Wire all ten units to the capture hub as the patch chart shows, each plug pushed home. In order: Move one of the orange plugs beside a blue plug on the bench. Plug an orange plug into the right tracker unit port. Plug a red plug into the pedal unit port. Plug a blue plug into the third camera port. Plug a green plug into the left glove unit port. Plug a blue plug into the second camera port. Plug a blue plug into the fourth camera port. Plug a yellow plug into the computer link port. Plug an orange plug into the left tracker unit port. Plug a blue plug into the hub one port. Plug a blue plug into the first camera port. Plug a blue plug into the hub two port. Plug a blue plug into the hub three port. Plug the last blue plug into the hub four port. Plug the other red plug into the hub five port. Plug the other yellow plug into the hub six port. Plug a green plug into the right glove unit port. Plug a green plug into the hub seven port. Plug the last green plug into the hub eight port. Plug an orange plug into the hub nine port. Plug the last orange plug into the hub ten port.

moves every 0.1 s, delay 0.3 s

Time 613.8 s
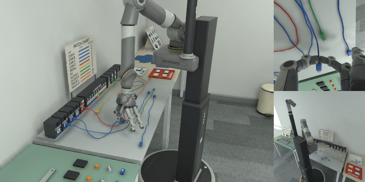C523 R482686562491598480574493433000t500487658i530607671m500508660r470597675e501522598

R477492446498514502500i500497501
R473493456498517502500i500502498e523513471
R470495492499520500500e510507487
R469496530500521498500e493498507
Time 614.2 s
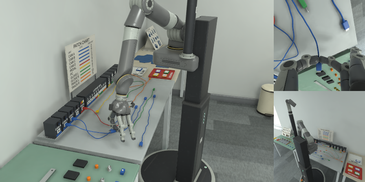C523 R473683536485597480560492420000t500487658i530600675m500508660r470595676e510527585

R470498553500520497500e481493521
R474499558500518497500e476492527
R477500557500517496500
R477499557500517496500
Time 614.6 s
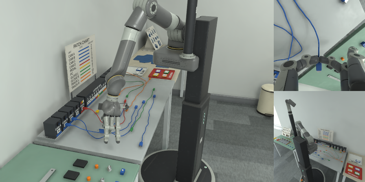C523 R459681544482597485532491406000t500487658i530601674m500508660r470595676e509528585

R477500559500517496500
R477500557499517496500
R477500556499517496500
R475501554499516496500
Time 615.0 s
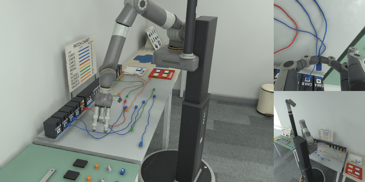C523 R449681570485598489505490401000t500487658i530601674m500508660r470595676e497525600

R470507548499514496500
R465513539500510497500e480519523
R469515525500505499500e484521513
R475513514500502500500e488519507
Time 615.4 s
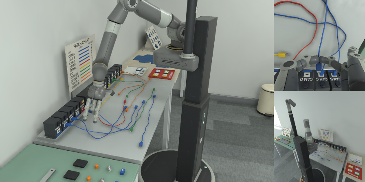C523 R437682593488599490480488403000t500487658i530601674m500508660r470595676e487526616

R483509507
R490505503
R495502501
hold
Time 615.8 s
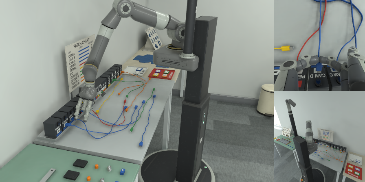C523 R425688601489599491475489404000t500487658i530601674m500508660r470595676e481535620

R500500500
hold
hold
R500501500499500500500
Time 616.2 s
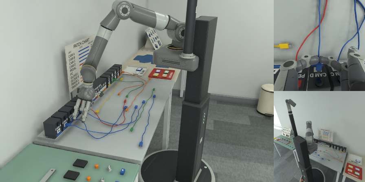C523 R424689601489599491475489404000t500487658i530601674m500508660r470595676e481536620

R500504501498500500500
R499506503497499500500
R498505503496499500500
R498504502496499500500
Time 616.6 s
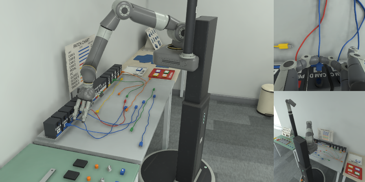C523 R424690601489599490475487404000t500487658i530601674m500508660r470595676e480536622

R498504502497500499500
R497504501498500499500
R497504501498499500500
R497504501498499500500
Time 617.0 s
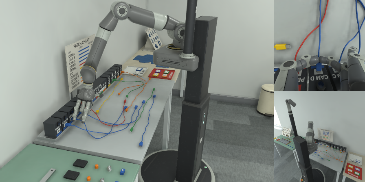C523 R423692602490598485476483404000t500487658i530601674m500508660r470595676e477539628

R497504502
R497503501
R498503500
R498502500501500500500
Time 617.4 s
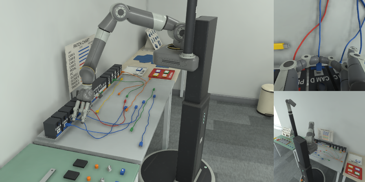C523 R421694603490598482477481405000t500487658i530601674m500508660r470595676e476541631

R497500501504500499500
R496497501506501500500
R496495501506501502500
R496494501505500503500
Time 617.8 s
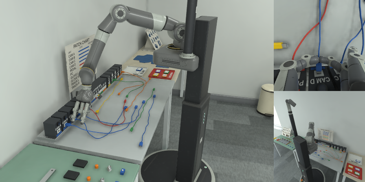C523 R421695602491598485477483404000t500487658i530601674m500508660r470596676e476542629

R495493501504500504500
R494493501505500504500
R493492501506499504500
R493494502503497503500
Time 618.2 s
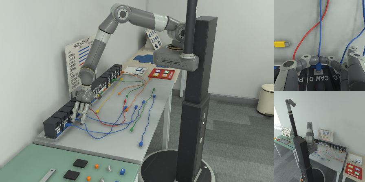C523 R421693602488599492477489403000t500487658i530601674m500508660r470595676e479540621

R492496503499496502500
R491498504498496502500
R490498503499496501500
R490498503
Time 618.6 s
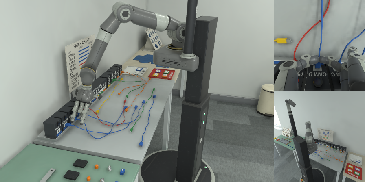C523 R420691602485599495480492402000t500486658i530601674m500509660r470595676e480539618

R491498502500499501500
hold
hold
R497498501i500503498r500499500
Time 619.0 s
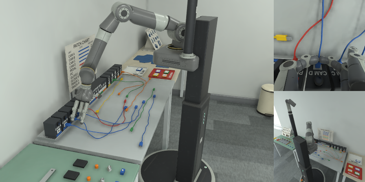C523 R419691603485599494483491402000t500486658i530601674m500509660r470595676e480539620

R500499499t500504497i500508495m500494496r500504498
R501499499t500499498i500516489m500501498r500517491
Rt500494500m500508500r500517491
Rt500493500i500519485m500510500r500519488
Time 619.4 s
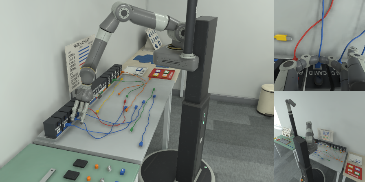C523 R419691603484598494484491402000t500486659i530601674m500509660r470595676e480539619

R501497500t500493500m500509501r500514490
R506487500500502500500t500496500m500504501r500510492
R515477502501507500500t500499500i500505496r500506495
R531477508503518499500i500505496r500505496
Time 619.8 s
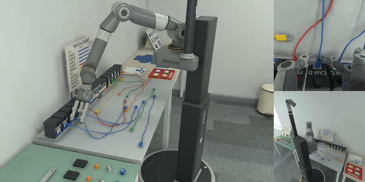C523 R419691603484598493484491402014t500480658i530619662m500517660r470618663e480538620

R544482515504530499500i500503497
R545485521506536499500
R541487525506539497500r500502498e534490455
R538491527506541496500i500503497
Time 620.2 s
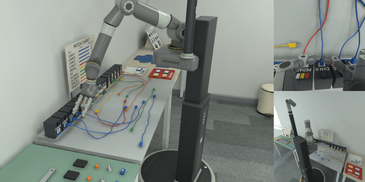C523 R431682606483599501458493410017t500479658i530624658m500519660r470623659e489526611

R537494528506541496500
R536500530505541495500r500503497
R534505531504541494500
R527510534503542493500
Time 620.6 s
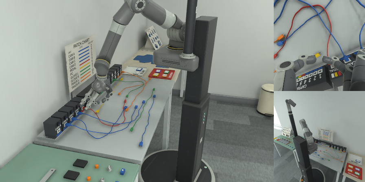C523 R449677619493598516413502451017t500479658i530622659m500519660r470623659e502523595

R519515533502540494500e482524503
R512525525501528495500e479530505
R507533515500515497500e479532506
R503530506500507499500
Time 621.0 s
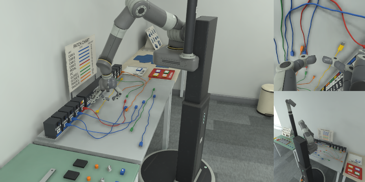C523 R462681633513597518401511513016t500479658i530622659m500519660r470622659e499531593

R501523501
R500517500
R501513500
R505507498
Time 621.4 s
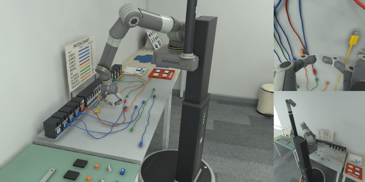C523 R463694637519597516405514528016t500479658i530622659m500519660r470622659e492543595

R511502496
R514499495i500503498
R514499496i500503497
R511500497i500502498
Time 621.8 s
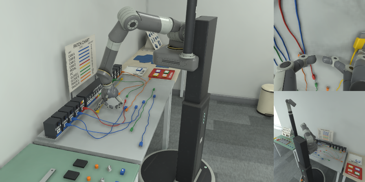C523 R466698636518597516405514527016t500479658i530622659m500519660r470622659e491545595

R508498497
R503488498500498500500
R498478500500494500500
R493480501499479501500
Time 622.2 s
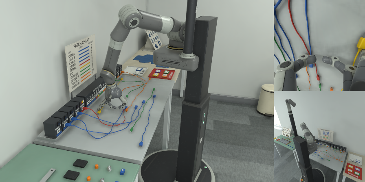C523 R471697634518597516405513527016t500479658i530625656m500519660r470622659e493542594

R488487500499463502500
R488494500499456502500
R488498499499454502500
R487499499498453502500
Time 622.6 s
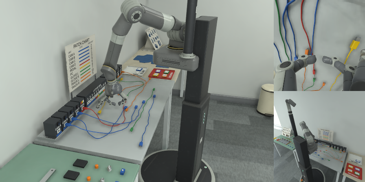C523 R468689634510598519401512495016t500479658i530625656m500519660r470622659e495533596

R487499499497453502500
R488498500497453501500
R488498500497454501500
R488499499496454500500
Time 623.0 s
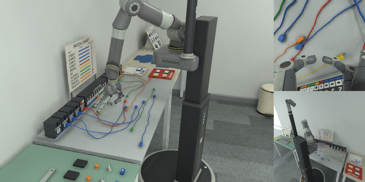C523 R462689634493598518430508429016t500479658i530625656m500519660r470622659e491526608

R488499499496454499500
R488499500496454499500
R488499500497454499500
R488499500497454498500
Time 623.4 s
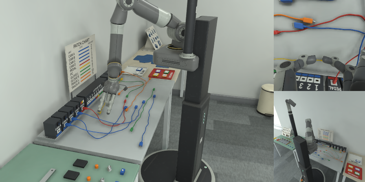C523 R456688633485599504496504400016t500479658i530625656m500519660r470622659e485523626

R487499500498454497500
R487499501498454497500e495511558
R488499501499454496500
R488499500499456497500
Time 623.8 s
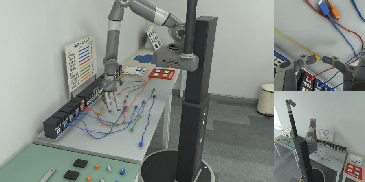C523 R450688632490599491564500423016t500479658i530625656m500519660r470622659e481524649

R489499501499462497500
R492500500500470498500
R494500499500478499500
R496500499500485499500
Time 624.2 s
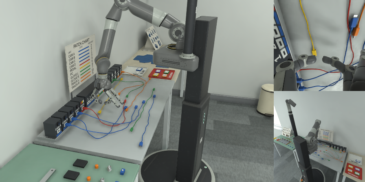C523 R445687632502599488598496479016t500479658i530625656m500519660r470622659e479531669

R497500500500491499500
R499500500500496500500
hold
R501500500500500500500
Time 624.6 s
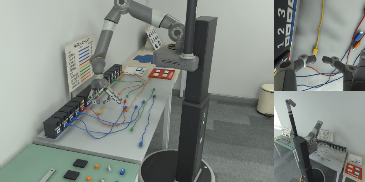C523 R443687632507599489600494505016t500479658i530625656m500519660r470622659e479535673

R500500500
hold
hold
R499509504500507500500
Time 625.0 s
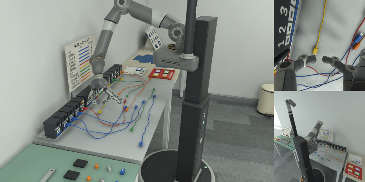C523 R443687632506599489600494506016t500479658i530625656m500519660r470622659e479535673

R497519508501514500500
R497526508501515500500
R497529506500513500500
R499523502500507500500
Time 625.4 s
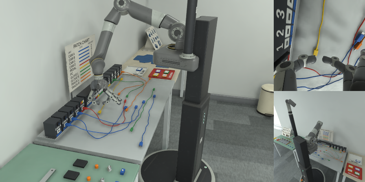C523 R443691633506599489600494496016t500479658i530625656m500519660r470622659e477537672

R500515501
R500508499
R500505498
R499502499
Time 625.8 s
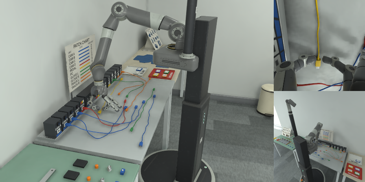C523 R442701635505599489598493483016t500479658i530625657m500519660r470622659e474545671

hold
R500501500
hold
hold
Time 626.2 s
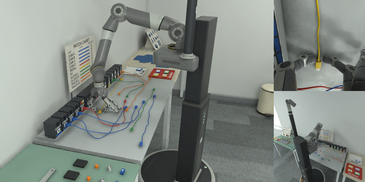C523 R442703634504599489598494484016t500479658i530625657m500519660r470622659e474546670

Rt500504500m500495499r500502498
hold
Rt500504500m500495500
Rt500504500m500495500
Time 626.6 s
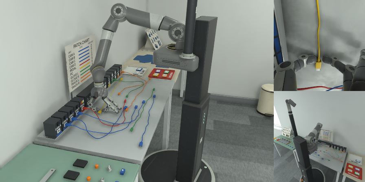C523 R442703634504599489598494484015t500480658i530625657m500518660r470622659e474546670

Rm500495500
Rt500503500m500495500
Rt500504500m500495500
Rt500499500m500499499
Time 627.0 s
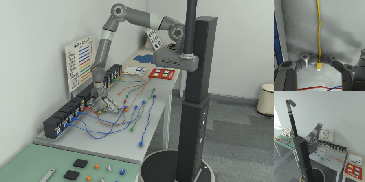C523 R442703634504599489598494484004t500484658i530625657m500511660r470621660e474547670

Rt500502499i500497502m500496498r500502498
Rt500503499i500493506m500494497r500499501
R500498500i500493506r500497502
R502488499t500503499i500493506r500497503
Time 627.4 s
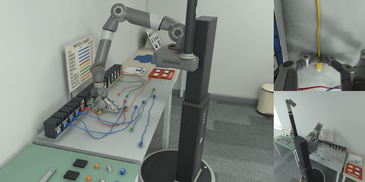C523 R442703634504599489598494484001t500485658i530624657m500510660r470621660e474546670

R503475499499501500500i500492506r500497502
R505460499496502501500t500503498i500493505m500494497r500494504
R505449499493502501500t500504498i500494504r500494505
R504443500490503501500i500493504m500493496r500492505e529464540
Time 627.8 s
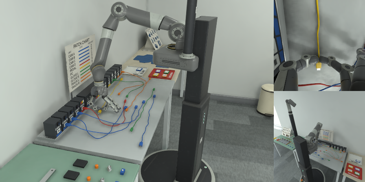C523 R442697634504599489598494483000t500486658i530615665m500508660r470617663e476541671

R502441499487504502500t500505498i500492505m500492496r500492505e535469547
R501440499486505502500i500492505r500497502e539475550
R502440500486505502500i500492505r500503498e542480549
R502441500486504503500e544483545
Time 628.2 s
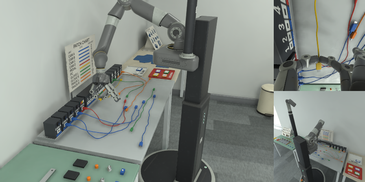C523 R444673633500597475598495479000t500486658i530607670m500508660r470606671e488525687

R503441499486504503500e546487542
R504440499486504503500e547490539
R504439501486504503500t500505497i500498500r500502498e548492535
R505437504486505503500e550493532
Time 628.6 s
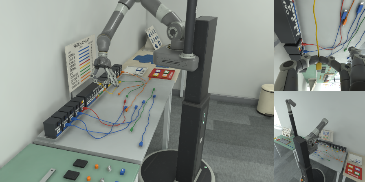C523 R445646633493590457596494473000t500486658i530599675m500508661r470606672e507515705

R504436506487504503500i500498501e550495528
R505436507488504504500i500497501e550504530
R505435509488504503500e550518536
R505434514489503503500e547529538
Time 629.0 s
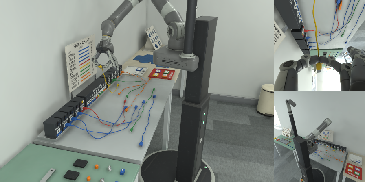C523 R447618634485580442594494467000t500486658i530597675m500508661r470602674e529510717

R504433518491503503500e542531533
R504433518491504503500e537528525
R504433518491504503500e533518515
R504433519492503503500
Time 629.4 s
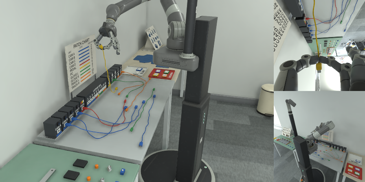C523 R449589640477571433592494462000t500486658i530594676m500508661r470602674e550518731

R505433521492503503500
R508436526493504503500
R513443532494505503500
R522466544496507501500
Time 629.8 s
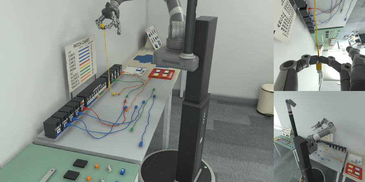C523 R451559648470562427590494457000t500486658i530594676m500508661r470602674e564521735

R528492554498508500500e546520505
R530515555500507499500e544529507
R529531551502507497500e541525502
R528538548504507496500e541517495
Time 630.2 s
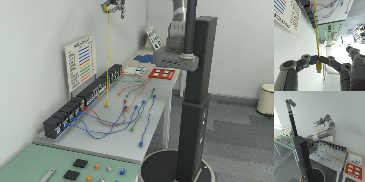C523 R460544666461558428585493448000t500486658i530594676m500508661r470602674e582525736

R529539548504507496500e539513491
R530540550504507496500e536513490
R529541551504507496500e532513490
R529541550504507495500e527531497
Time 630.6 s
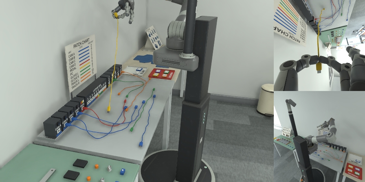C523 R473560688456562435579493439000t500487658i530594676m500508661r470602674e600535735

R528542548505507495500e522552504
R524545548505509494500e519540500
R520548547505510493500e517515493
R515550542506512492500e513503492
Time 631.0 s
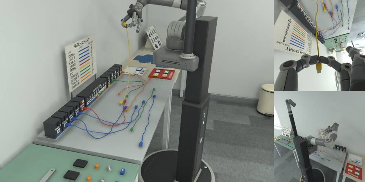C523 R485578711453568444571492430000t500487658i530594676m500508661r470602674e614550733

R509552539506514491500
R503555537506515491500
R498556534507516490500e495498503
R493556528506517489500e487491507
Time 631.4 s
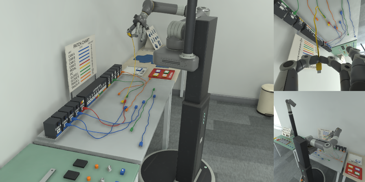C523 R492600730452577458557491418000t500487658i530594676m500508661r470602674e619555731

R489556524505518489500
R487557523505518488500
R486557520505518488500e466497517
R484556513504518488500e462502518
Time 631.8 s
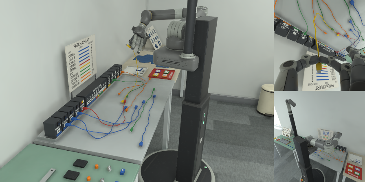C523 R489626743456586475533490406000t500487658i530594676m500508661r470602674e614553734

R484556504502518488500e457504518
R484554492501517488500e453507517
R484551479500515488500e453511515
R485547468499513489500e453513512
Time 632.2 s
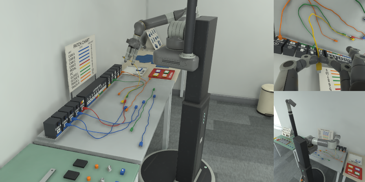C523 R483651749468594489505490401000t500487658i530594676m500508661r470602674e597554742

R485543461498512490500e455518510
R479541466498509492500
R472539476498507494500
R471531488499504496500
